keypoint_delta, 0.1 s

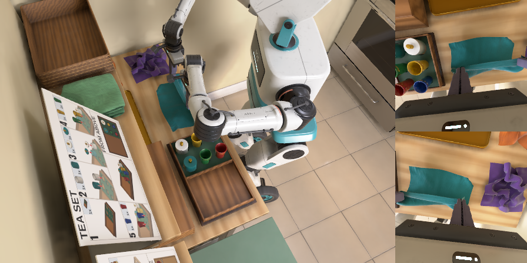R -85 1123 934, -5 100 -2, -40 0 91, 2. L -7 1121 766, -5 100 -2, -40 0 92, 2. Base. Camera 1230, 2 87 49, 100 -3 0

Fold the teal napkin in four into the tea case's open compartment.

R517497509500500494497500502 L517497507500500495497500503 B500500500
